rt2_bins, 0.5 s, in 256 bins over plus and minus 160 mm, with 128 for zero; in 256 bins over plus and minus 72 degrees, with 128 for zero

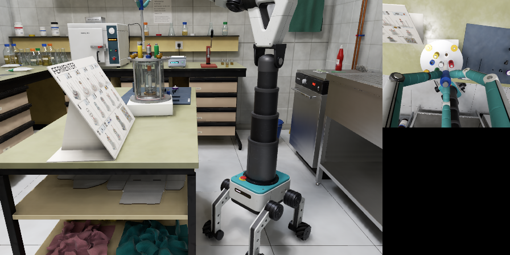R 543 -289 1285, -1 0 -100, -90 -45 1, 14, tips 0 -15 198, 11 6 198, -10 6 198. Base. Camera 1223 870 1157, -61 -74 -30, -77 64 0

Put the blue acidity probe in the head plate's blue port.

0 135 157 101 128 128 128 255 128 128 128 128 128 128 128 128 128 128 128 128
